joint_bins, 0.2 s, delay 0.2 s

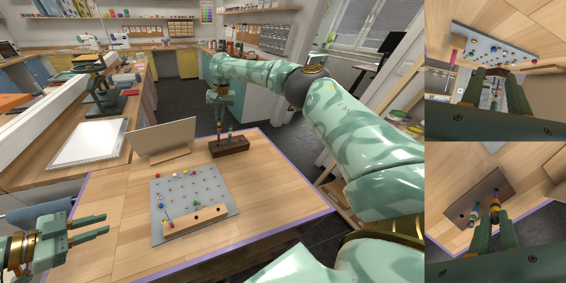R joints 108 29 -109 51 139 -104 83, 622 -300 217, 0 1 -100, 51 86 1, 13. L joints 92 71 -117 118 -51 25 99, 407 181 112, 21 -80 -57, 97 26 0, 30. Torso joints 356. Base. Head -25 41. Camera 136 -36 552, 69 -32 -65, -43 -90 0

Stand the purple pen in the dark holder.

124 127 129 126 126 131 125 0 128 128 128 129 127 128 129 71 128 128 128 128 128 128
